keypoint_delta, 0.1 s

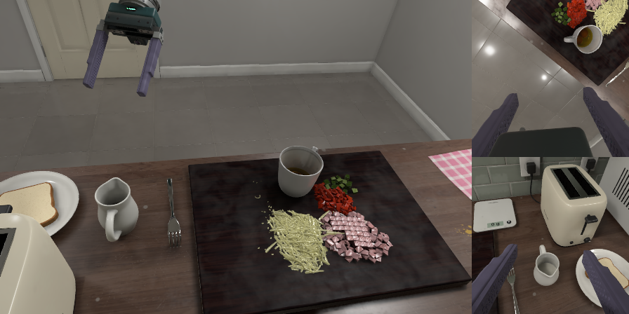R -177 299 477, -14 56 -82, -98 0 17, 80. L 258 163 641, -16 99 -3, -56 -11 -82, 80. Camera 578, 5 69 73, 100 -7 0

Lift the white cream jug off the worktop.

R500528500 L500527500
